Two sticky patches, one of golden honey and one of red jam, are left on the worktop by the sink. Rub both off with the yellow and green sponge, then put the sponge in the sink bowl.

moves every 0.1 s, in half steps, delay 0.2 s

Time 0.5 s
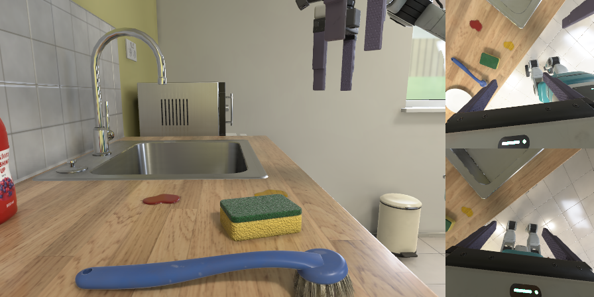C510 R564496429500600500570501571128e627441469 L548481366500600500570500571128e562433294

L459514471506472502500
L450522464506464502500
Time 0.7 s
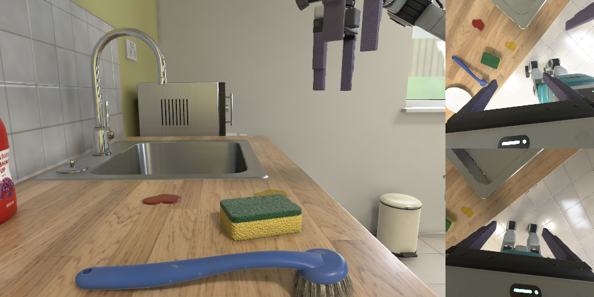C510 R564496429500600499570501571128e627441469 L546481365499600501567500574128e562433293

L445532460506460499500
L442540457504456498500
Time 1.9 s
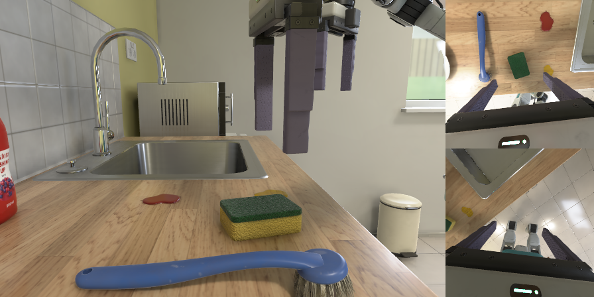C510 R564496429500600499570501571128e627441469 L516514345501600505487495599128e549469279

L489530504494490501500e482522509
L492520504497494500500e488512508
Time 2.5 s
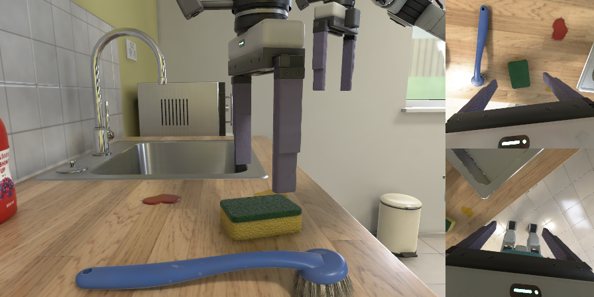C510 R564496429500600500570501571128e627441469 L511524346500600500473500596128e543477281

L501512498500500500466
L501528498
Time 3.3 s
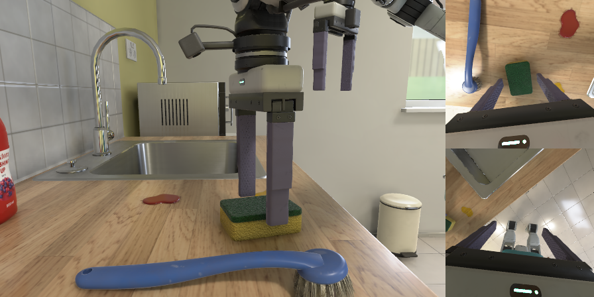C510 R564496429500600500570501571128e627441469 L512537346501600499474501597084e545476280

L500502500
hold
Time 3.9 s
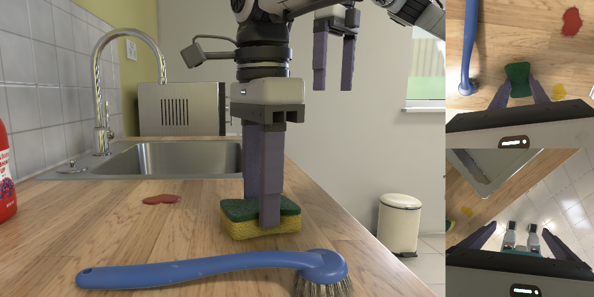C510 R564496429500600500570501571128e627441469 L512538346500600500474500597048e546475279

L507450526
L514462553
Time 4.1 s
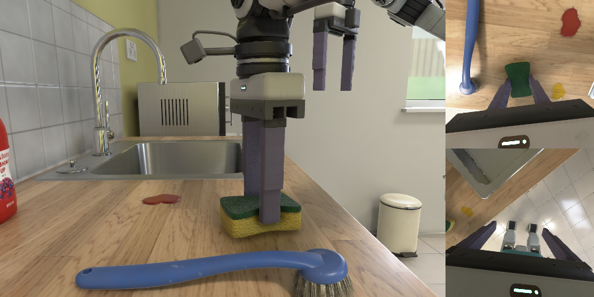C510 R564496429500600500570501571128e627441469 L512535346500600500474500597047e545476280

L519482578
L524496590
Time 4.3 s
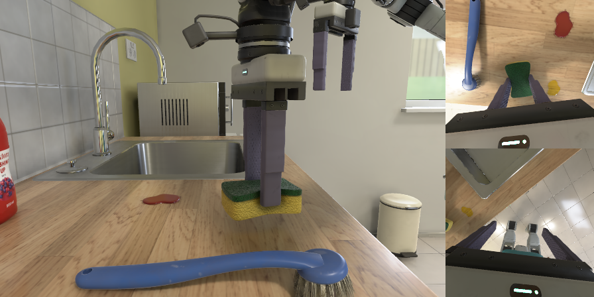C510 R564496429500600500570501571128e627441469 L513530350500600500474500597047e539479284

L524500590
L522500580e439546590
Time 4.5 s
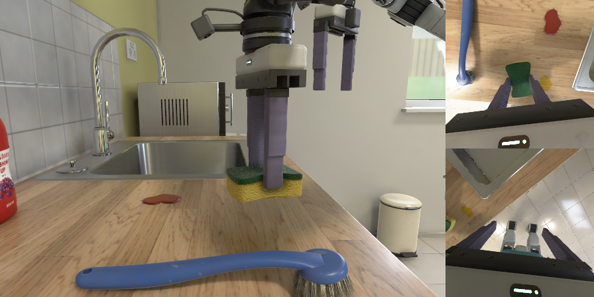C510 R564496429500600500570500571128e627441469 L515528360500600500474500597047e530486293

L518500569e457522571
L512500549e475504547
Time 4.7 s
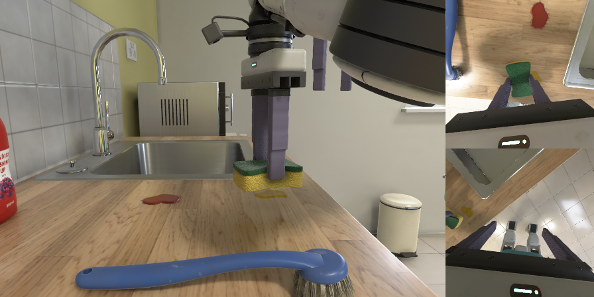C510 R564496429500600500570500571128e627441469 L517528367500600500474500597047e526489298

L509500530e486498530
Le495498509
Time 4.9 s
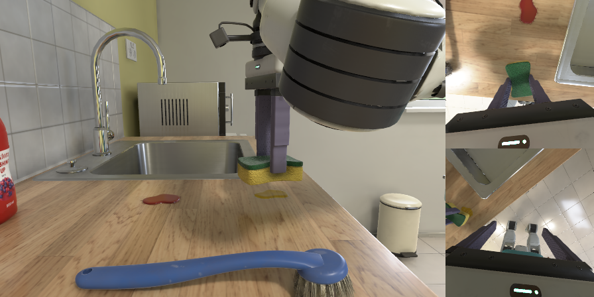C510 R564496429500600500570500571128e627441469 L520528376500600500474500597047e520492309

hold
L500500500
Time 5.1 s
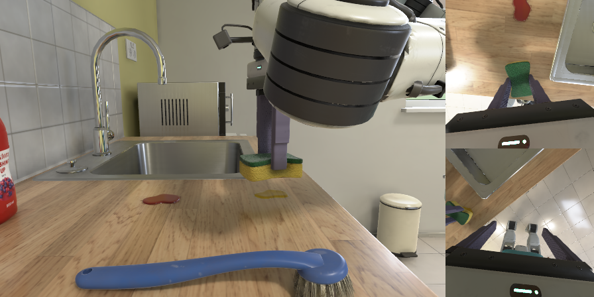C510 R564496429500600500570501571128e627441469 L520528378500600500474500597047e519492310

hold
L500502500
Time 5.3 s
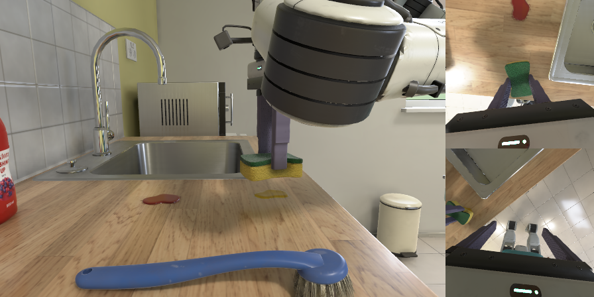C510 R564496429500600500570501571128e627441469 L520528379500600500474500597047e519492310

L500512500
L500522500
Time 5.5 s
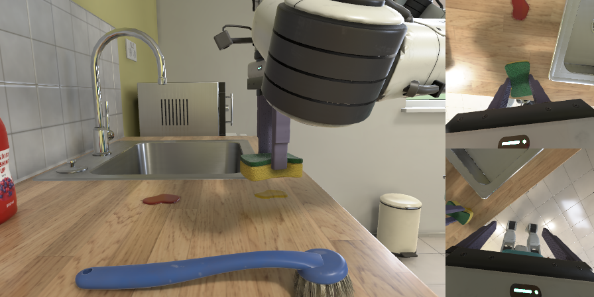C510 R564496429500600500570501571128e627441469 L521528379500600500474500597047e519492310

L500538500
L501548498
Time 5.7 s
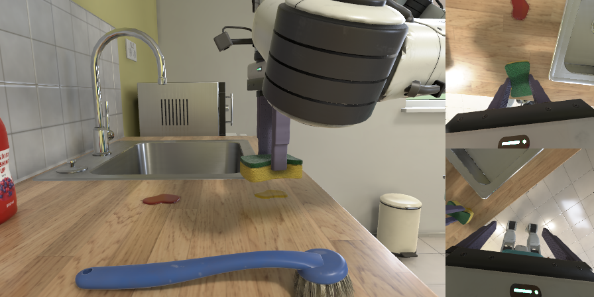C510 R564496429500600500570501571128e627441469 L521530379500600500474500597047e520492309

L501542498
L497530500
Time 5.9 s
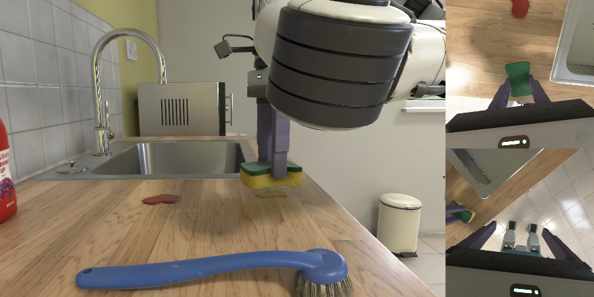C510 R564496429500600500570501571128e627441469 L521533379500600500474500597047e520493309

L483518496
L471510492
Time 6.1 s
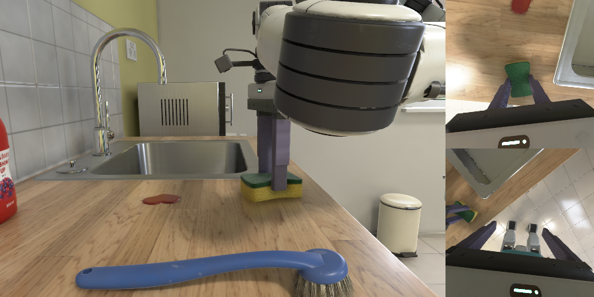C510 R564496429500600500570501571128e627441469 L521538379500600500474500597048e521494307

L490508497
L520508504
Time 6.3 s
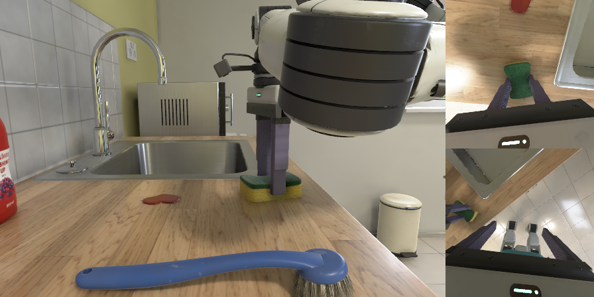C510 R564496429500600500570501571128e627441469 L519539378500600500474500597048e522493306

L539506509
L542506511
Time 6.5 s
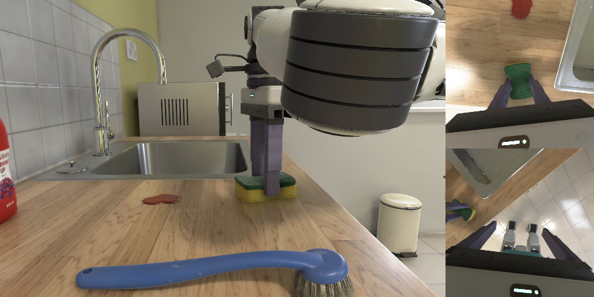C510 R564496429500600500570501571128e627441469 L518539378500600501474500597048e522493306

L513506503
L478506492
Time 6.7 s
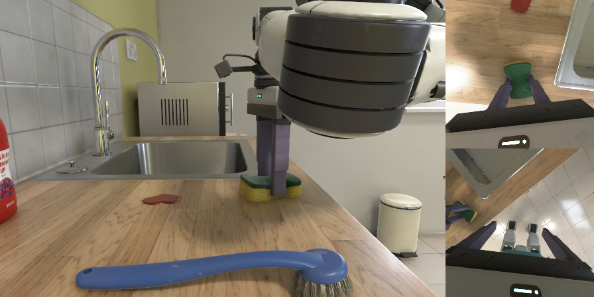C510 R564496429500600500570501571128e627441469 L523540379499600500474499596048e521494307

L459506487
L456506487
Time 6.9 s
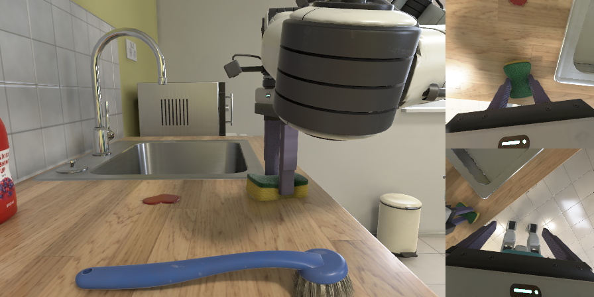C510 R564496429500600499570501571128e627441469 L523540379499600500474500597048e521494307

L488506495
L523504506
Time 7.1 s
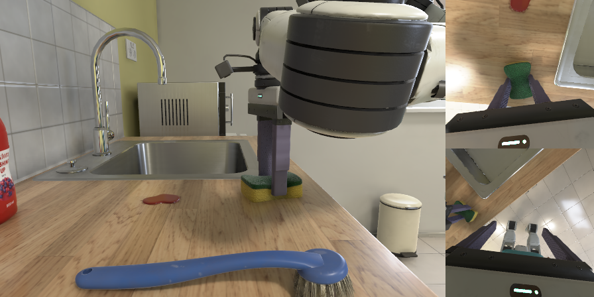C510 R564496429500600500570501571128e627441469 L520540378500600500474500597048e521494306

L545504511
L547506512
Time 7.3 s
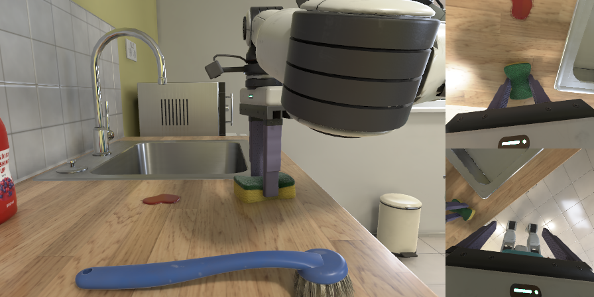C510 R564496429500600500570501571128e627441469 L518540378500600500474500597048e521494306

L513506503
L475506493
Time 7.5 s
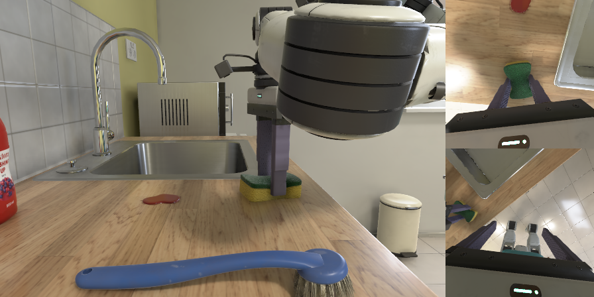C510 R564496429500600500570501571128e627441469 L522540379499600500474499597048e521494307

L452506486
L450506485
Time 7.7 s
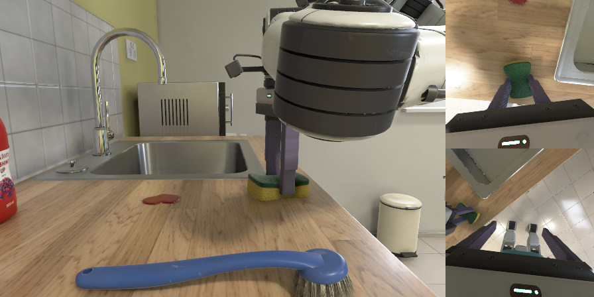C510 R564496429500600500570501571128e627441469 L524540380499600500474500597048e521494308

L489504488
L532504493
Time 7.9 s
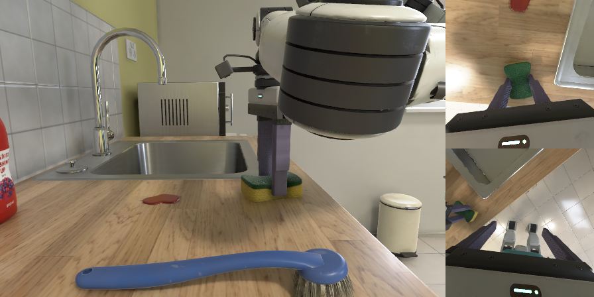C510 R564496429500600500570501571128e627441469 L519540378500600500474500597048e521494306

L556506494
L556506494
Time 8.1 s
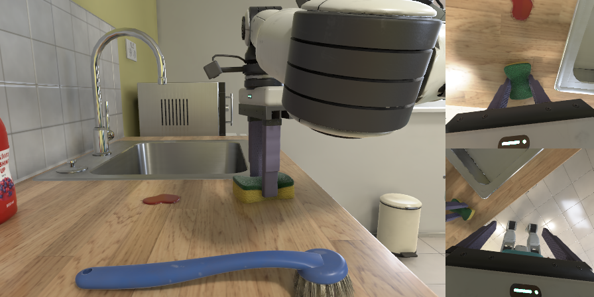C510 R564496429500600500570501571128e627441469 L517540377500600501474499597048e522493305

L515504491
L472506487
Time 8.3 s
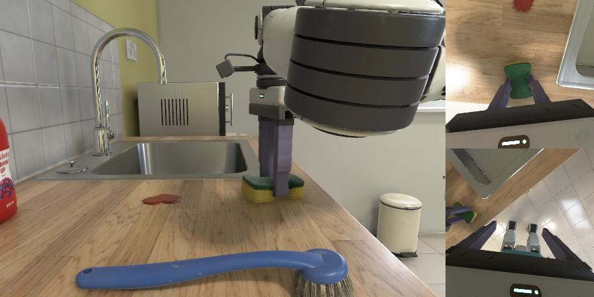C510 R564496429500600500570501571128e627441469 L523540377499600501474499597048e522493304

L447506482
L446506484
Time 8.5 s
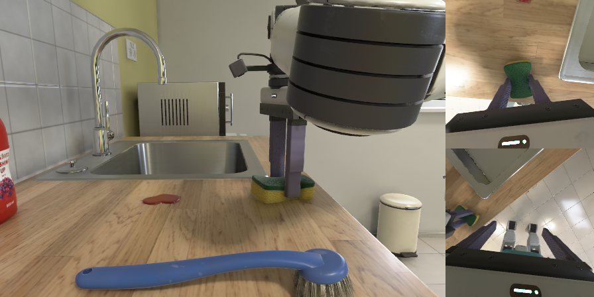C510 R564496429500600499570501571128e627441469 L525539376499600501474499597048e523493304

L485506496
L529504508
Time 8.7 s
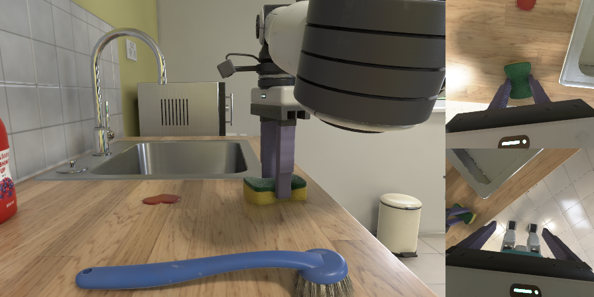C510 R564496429500600500570501571128e627441469 L520540375500600501474499597048e524492302

L553504523
L551506532e481510539
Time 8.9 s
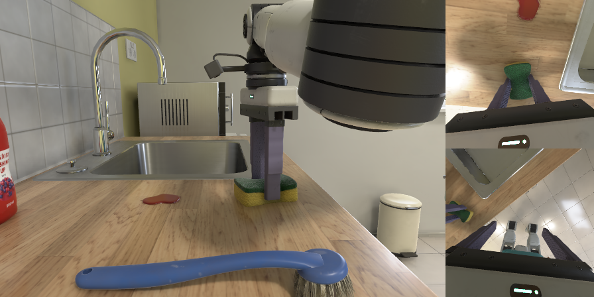C510 R564496429500600500570501571128e627441469 L518540374500600501474500597048e524492302

L508506525
L462504515
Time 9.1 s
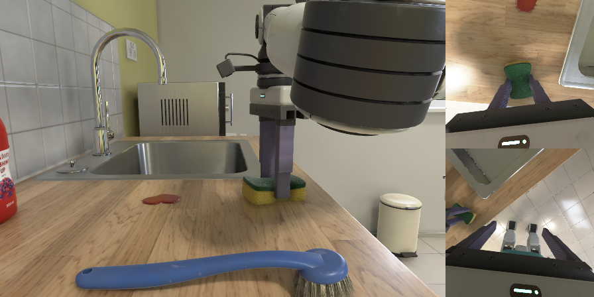C510 R564496429500600500570501571128e627441469 L523540376499600500474500597048e523493304

L437506510
L440506507
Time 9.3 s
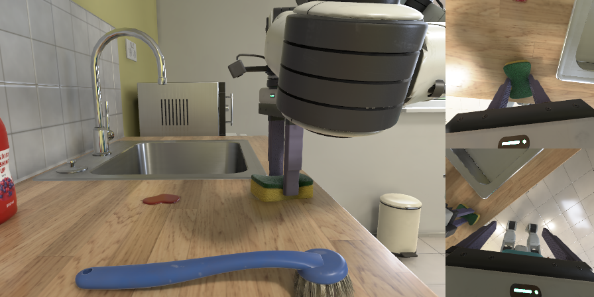C510 R564496429500600500570501571128e627441469 L525540379499600500474500597048e521494307

L482506509
L530504514
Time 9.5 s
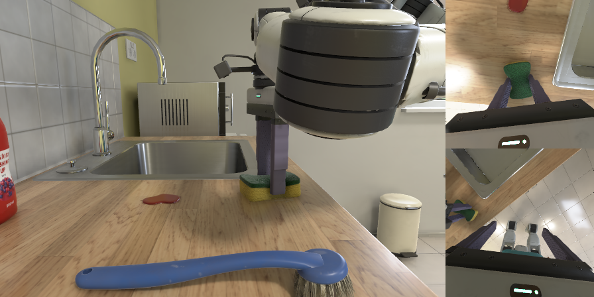C510 R564496429500600500570501571128e627441469 L519540380500600500474500597048e520494308

L554504519
L554506516
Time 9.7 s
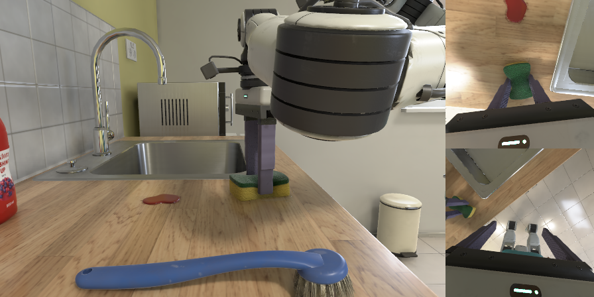C510 R564496429500600500570501571128e627441469 L516540381500600500474500597048e520495309

L514506501
L474504491
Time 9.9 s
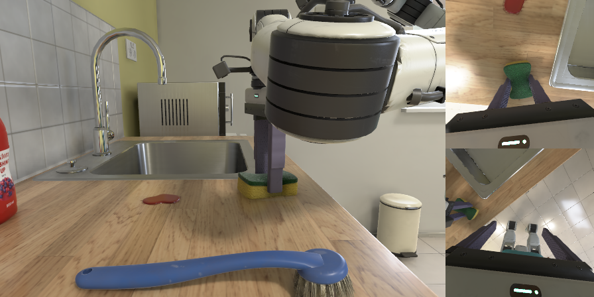C510 R564496429500600500570501571128e627441469 L521540383499600500474500596048e519495311

L471494492
L483480496
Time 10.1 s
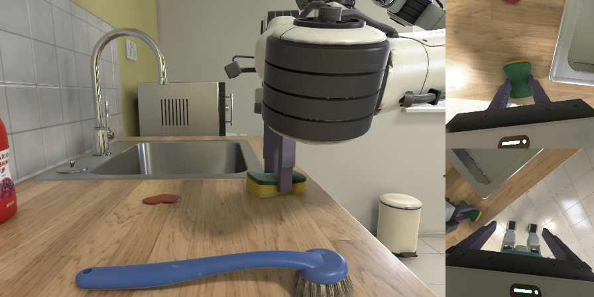C510 R564496429500600500570501571128e627441469 L523540383500600500474500597048e519495311

L484458497
L475442495e494474508
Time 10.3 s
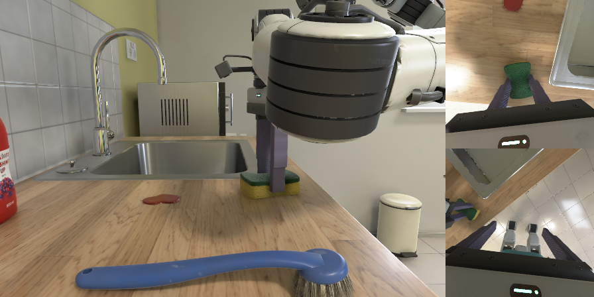C510 R564496429500600500570501571128e627441469 L520538382500600500474500597048e519495311

L446456490e498464496
L417478484e501472496
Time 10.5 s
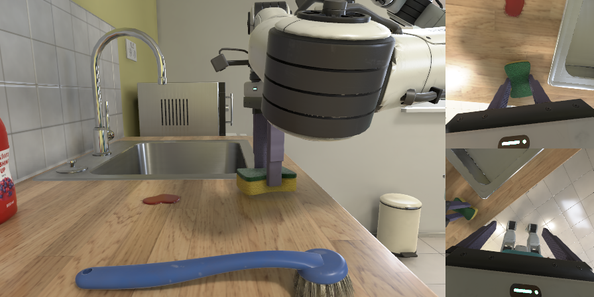C510 R564496429500600500570501571128e627441469 L519535382500600500474500597048e519494312

L402492481
L399498482
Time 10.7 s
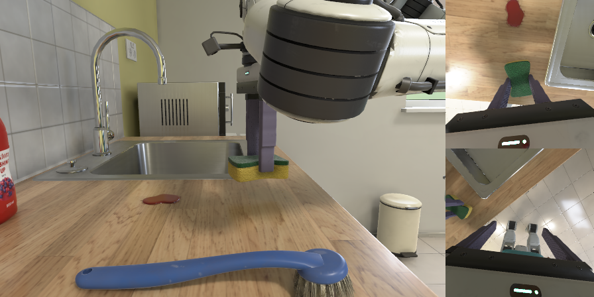C510 R564496429500600500570501571128e627441469 L514529381500600500474500597047e519491312

L399502482
L400502483
